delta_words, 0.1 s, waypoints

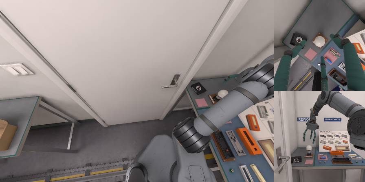R 647 610 396, 19 96 22, 98 -19 -2, 100. Base. Camera 793, 0 85 52, 100 0 0

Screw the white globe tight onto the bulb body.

R left 5 up 17 near 7 tipaway 6 ccw 6 tipright 9 B500500500
